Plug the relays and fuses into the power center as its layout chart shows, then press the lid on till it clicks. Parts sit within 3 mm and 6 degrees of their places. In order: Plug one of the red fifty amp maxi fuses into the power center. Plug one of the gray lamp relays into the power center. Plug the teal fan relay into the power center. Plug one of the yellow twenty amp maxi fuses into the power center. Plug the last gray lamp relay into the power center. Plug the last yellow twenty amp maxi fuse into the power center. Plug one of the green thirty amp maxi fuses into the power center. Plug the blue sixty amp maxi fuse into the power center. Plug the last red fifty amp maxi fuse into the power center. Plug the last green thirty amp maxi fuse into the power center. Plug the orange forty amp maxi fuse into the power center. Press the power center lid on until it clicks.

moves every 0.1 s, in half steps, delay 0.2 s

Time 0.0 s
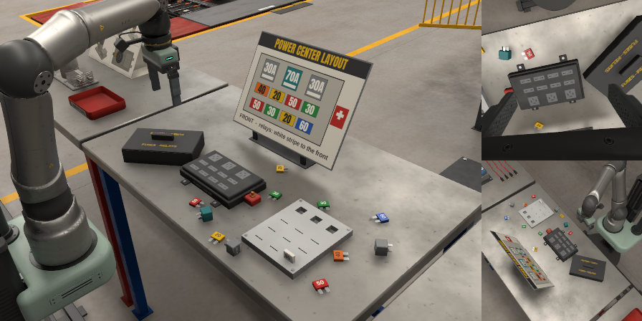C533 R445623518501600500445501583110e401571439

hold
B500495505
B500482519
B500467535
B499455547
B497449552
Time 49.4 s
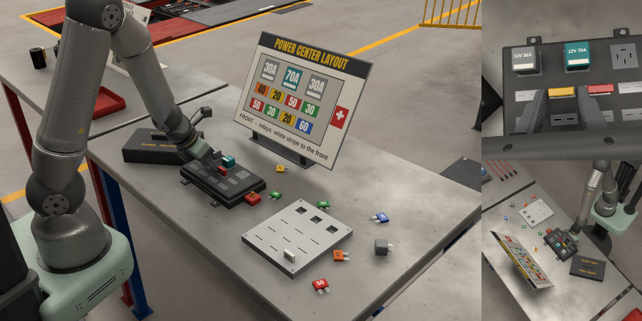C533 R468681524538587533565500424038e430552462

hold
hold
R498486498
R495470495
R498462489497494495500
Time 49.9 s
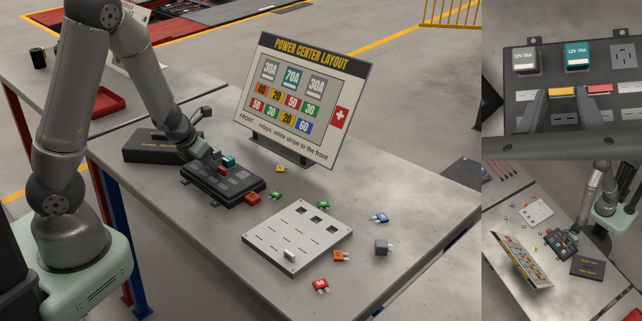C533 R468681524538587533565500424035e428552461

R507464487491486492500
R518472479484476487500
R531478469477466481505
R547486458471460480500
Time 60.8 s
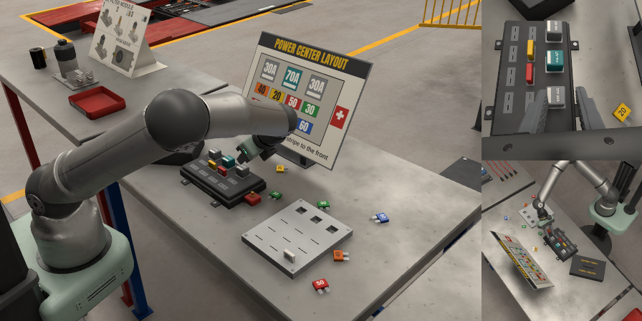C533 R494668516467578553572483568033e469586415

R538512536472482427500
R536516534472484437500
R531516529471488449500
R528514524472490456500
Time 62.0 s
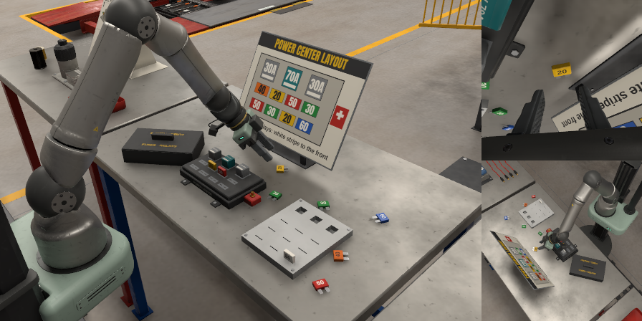C533 R512678531566575496513494599041e441566484

R502506500495500495500
hold
hold
R510522500500498500500e520514504
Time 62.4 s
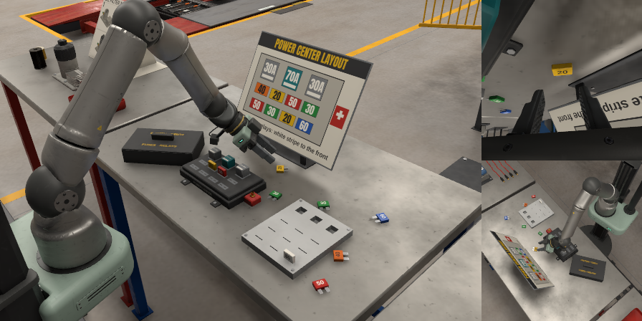C533 R513680531570571492512500599041e442568488

R520542500500496500500
R522546500
R514534501
R510524500
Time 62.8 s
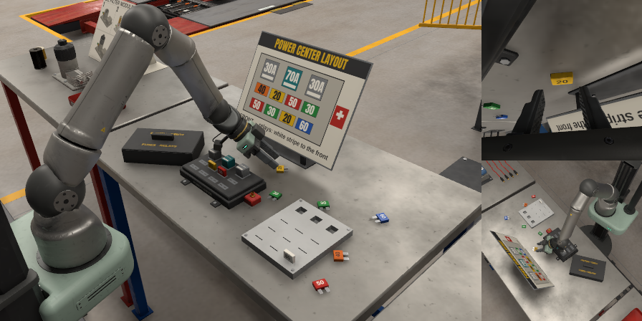C533 R516686531570571493510500599041e445571489

R507516497
R502506498
hold
hold
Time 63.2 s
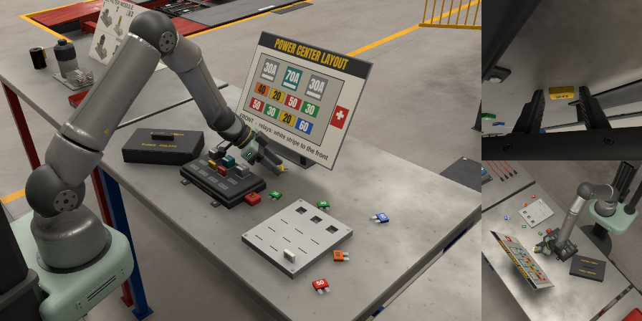C533 R518690531570571493510500599041e448575491

R500502500500500500460
hold
hold
hold
hold
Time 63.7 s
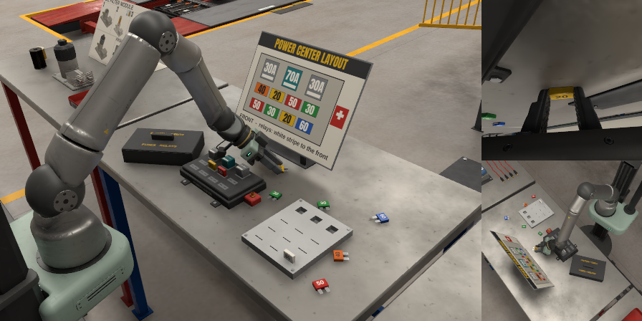C533 R518690531571571493510500599028e448575491

hold
R502490500
R500474500500500502500
R496454497495498507500
R491442496489498512500
R485444493482496521500
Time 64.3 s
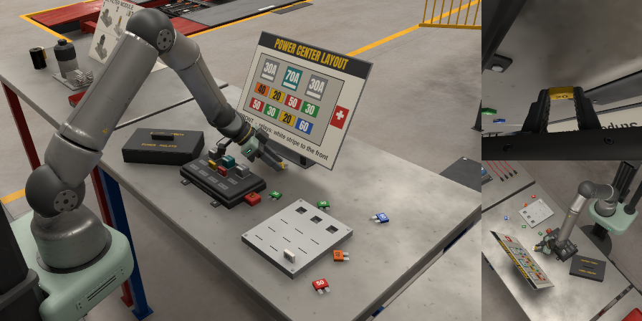C533 R517687531570571492510501599028e447574490

R478454489475492532500
R464460485471490543500
R449460480467486551500
R426462471467482563500e523498458
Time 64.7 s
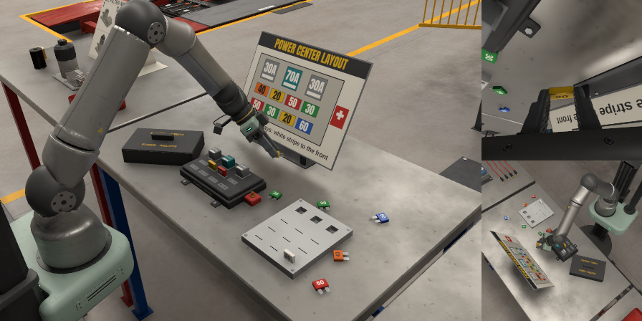C533 R512674529552584481502521598028e445566481

R410464462467478571500
R401474456470476578500
R394486457476476581500
R402502458482478582500
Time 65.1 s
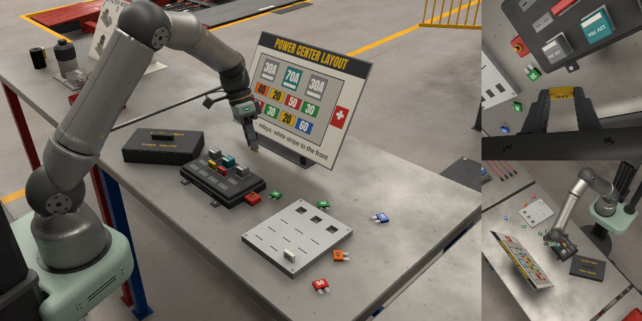C533 R493666521510593465470536588028e450566473

R414516462488480583500
R433534470494482582500
R451544478500486573500
R472540486501492547500
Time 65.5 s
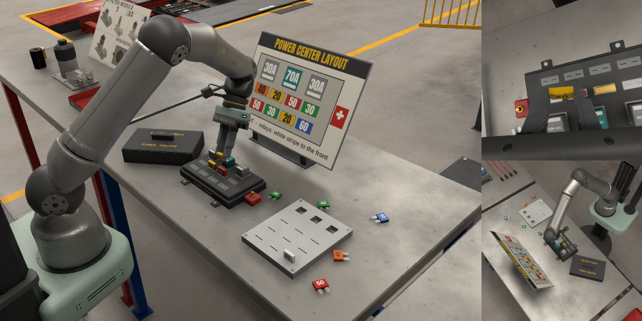C533 R476668514467583456442519579028e458572470

R489528494500498518500
R496516497
R500510500
R500504500
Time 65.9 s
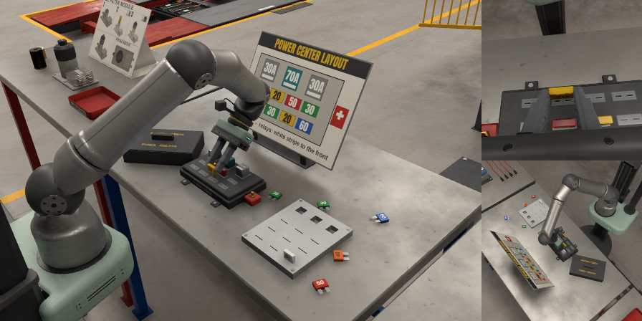C533 R470675511446570454435500576028e469585470

hold
hold
R500504500
R500510500500498498500
R500514500
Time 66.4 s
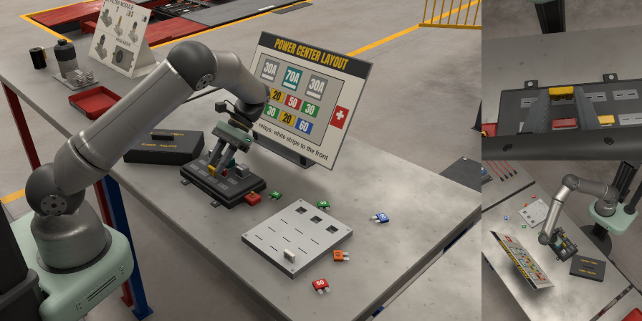C533 R470676511446571454435500576028e469585470

R500516500
hold
hold
hold
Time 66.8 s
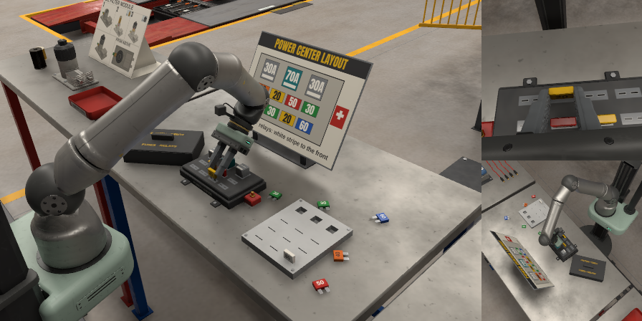C533 R470678512447571454434500575028e470586471

R500510500
R500516500
R500520500
R500522498
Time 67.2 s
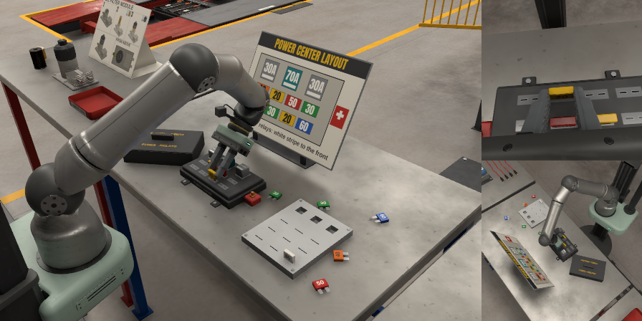C533 R470679512447571453434500575028e470587471

R500520498
hold
hold
R500506498
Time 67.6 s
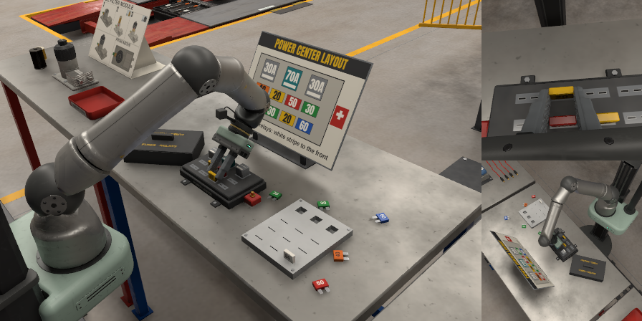C533 R470681512446570453434500575028e471588471

R500498498
hold
hold
R500496500500500500510
R500496500500500500507
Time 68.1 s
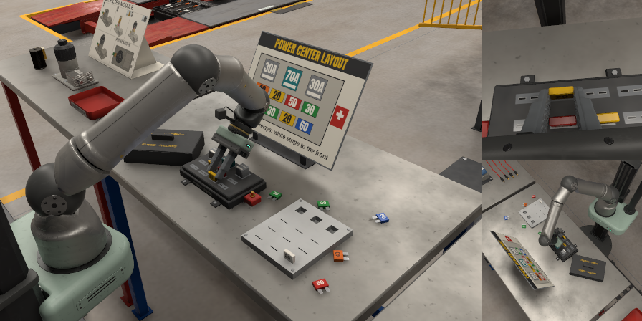C533 R470681512447571454434500576028e471587471

hold
R502500500
hold
hold
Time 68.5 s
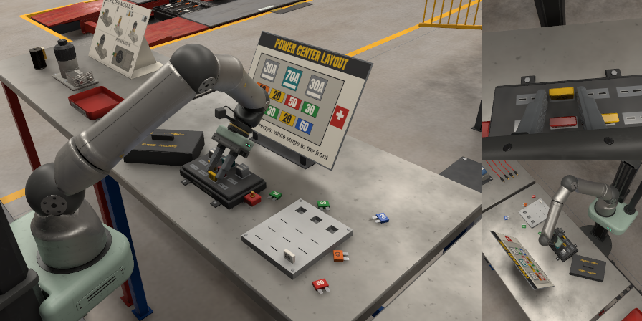C533 R470680512447571454435500576035e471587471

hold
R504486503
R509468506498502498500
R520458504494514487500
R533456500489528473500
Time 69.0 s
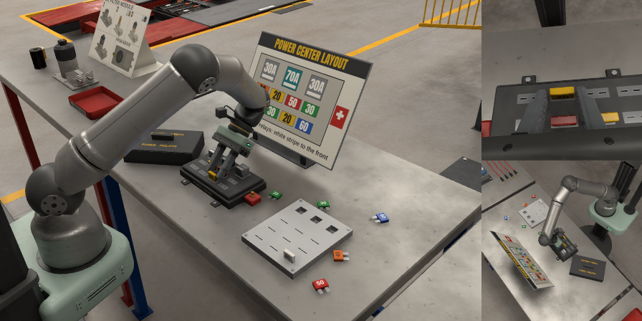C533 R471679512447571454434500576035e470587471

R549466491485544460500
R562480486483554454506
R576490476485558454500
R589494471487560455500
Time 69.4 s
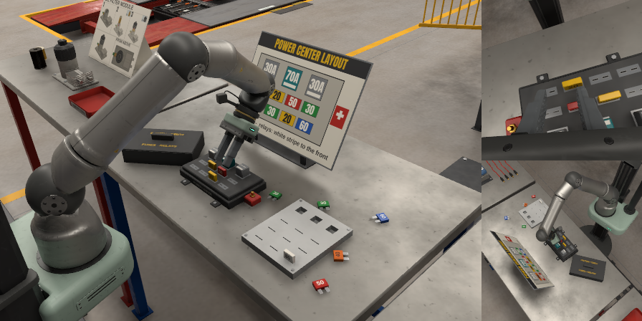C533 R478670512452578459453517587035e465579469

R601500465488562457500
R607506462492564460500
R610510459493564462500
R610512459495564464500
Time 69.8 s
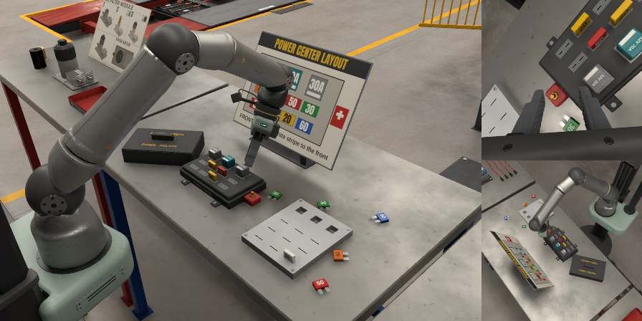C533 R498669505464588470507535593041e462575466

R607518462499566465500
R601520463501568465500
R588520467502570468500
R575522472506572471500
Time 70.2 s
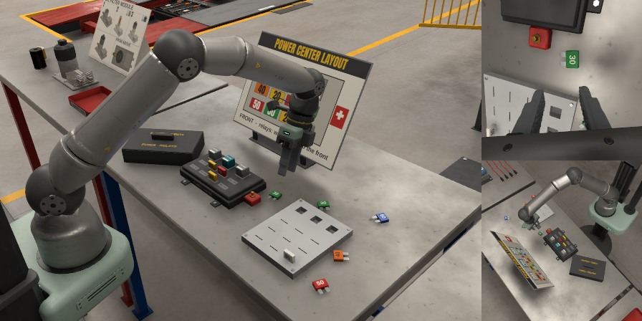C533 R525672495479596483566527570041e467579463

R559526479509572473500
R544526484513570476500
R524524491509552484500
R511522494506530491500
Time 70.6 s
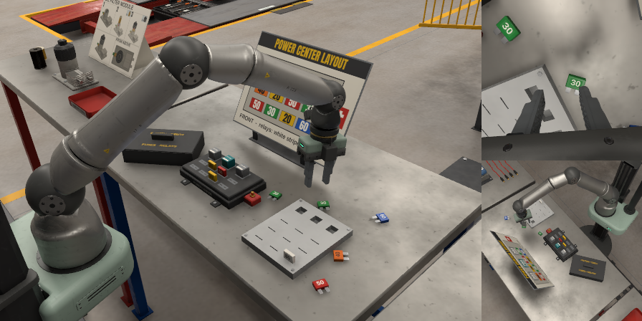C533 R540677489494600495597507524041e468580460

R504514501503514496500
hold
hold
R500524500
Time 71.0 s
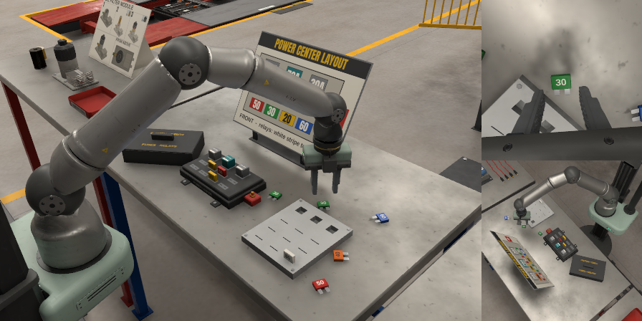C533 R543681488500600500600500503041e468580460

R498548500500500498500
R498550502
R498536500
R500526500
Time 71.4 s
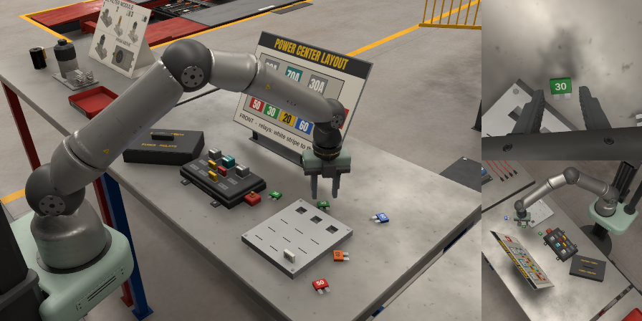C533 R543686488500600500600500503041e469582461

R500516500
R500506500
R500502500
R500502500500500500460
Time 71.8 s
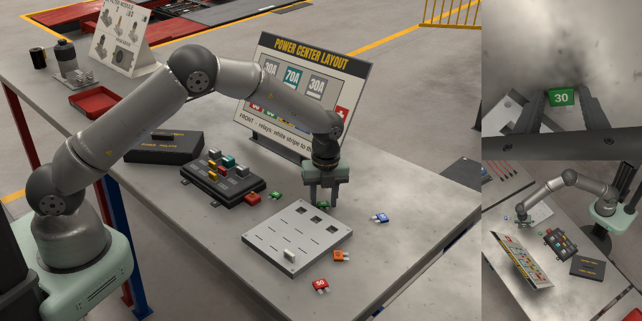C533 R543692488501600500600499503041e471584461

hold
hold
hold
hold
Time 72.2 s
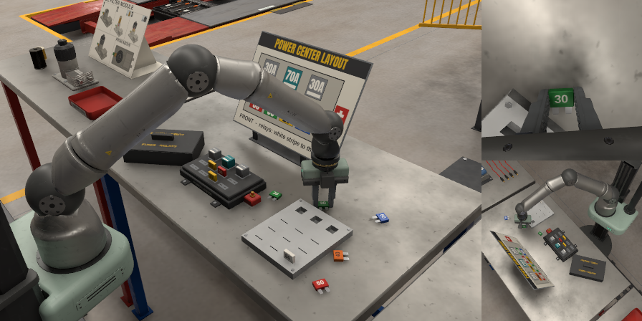C533 R542692488501600500600499503028e471584461

hold
R502490500
R500474500500498500500
R485452495500490500500
R465440489500482500500
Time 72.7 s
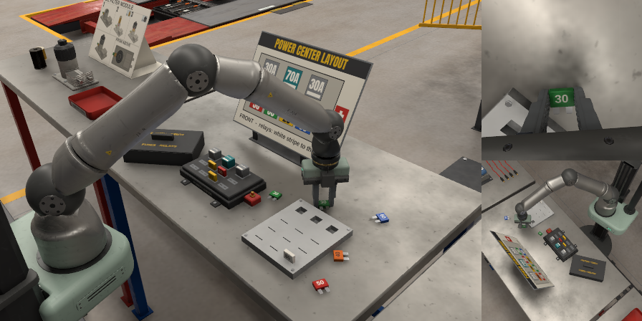C533 R542690488501600500600499504028e470583461

R426448481500472500500
R393466475500464502500
R380484468500464502500
R378496468500468502500
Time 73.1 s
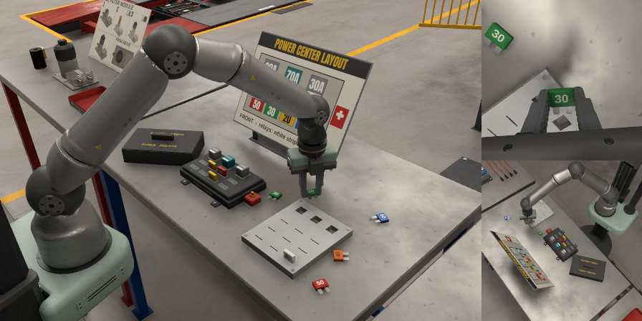C533 R527679484501600500597499524028e458568455

R376506469500472502500
R376512469500472502500
R378520470500468502500
R384528469500468500500
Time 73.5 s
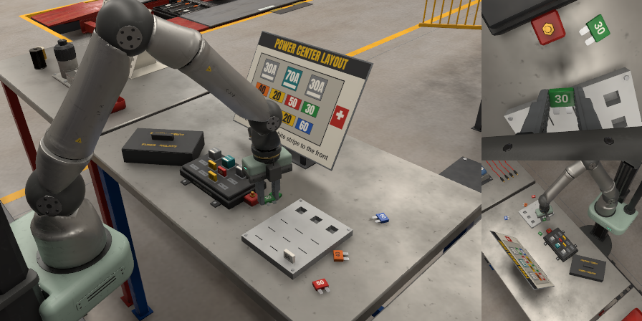C533 R503679478501600500590499543028e446559451

R401542474500470500500
R426550481500476502500
R459542490500488502500
R486528497
